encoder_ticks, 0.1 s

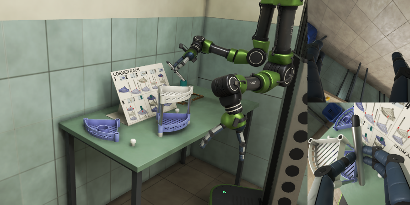R joints 14 -5 107 72 -97 52, 518 -139 282, 58 48 -66, 41 -87 -27, 10, tips 0 -12 144, 12 14 146, -12 14 146. L joints 50 -15 110 -27 -105 -44, 245 489 148, 22 24 -94, -97 -8 -24, 126, tips 0 75 145, 12 -74 147, -12 -74 147. Torso joints 734. Base. Camera 314 1475 660, 18 -92 -34, -98 -21 5
2212,1988,3262,2864,949,2638,10,0,-12,144,12,14,146,-12,14,146,2619,1881,3296,1744,851,1546,126,0,75,145,12,-74,147,-12,-74,147,734,0,0,2048

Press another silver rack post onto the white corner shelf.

2122,2003,3235,2939,970,2518,0,0,9,133,12,-6,137,-12,-5,138,2619,1881,3296,1744,851,1546,126,0,75,145,12,-74,147,-12,-74,147,734,0,0,2048
